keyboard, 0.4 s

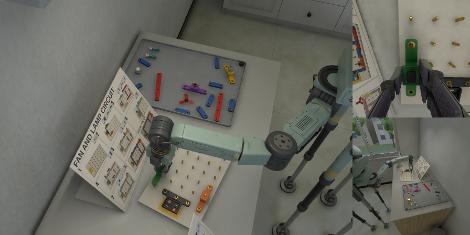R -20 1146 587, 0 100 0, 89 0 -46, 26. Base. Camera 1227, 2 82 58, 100 -3 0

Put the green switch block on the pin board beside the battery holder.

> a2 f8 e1 x10
